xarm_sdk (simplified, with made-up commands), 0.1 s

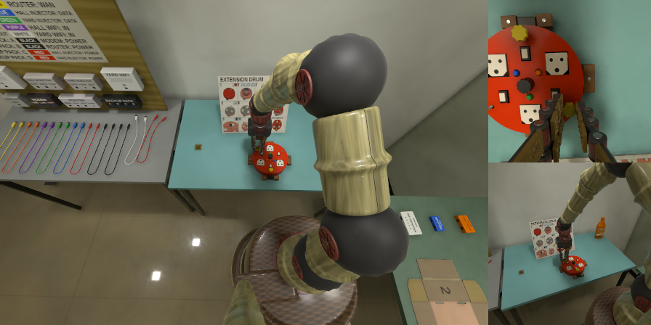R 515 87 68, 0 -1 -100, 10 100 -1, 17. Base. Camera 40 187 856, 45 -4 -89, -8 -100 0
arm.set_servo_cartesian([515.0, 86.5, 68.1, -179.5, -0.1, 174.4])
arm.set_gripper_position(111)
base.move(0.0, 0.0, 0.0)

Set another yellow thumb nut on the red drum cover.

arm.set_servo_cartesian([514.7, 86.3, 61.5, -179.5, 0.0, 174.4])
arm.set_gripper_position(52)
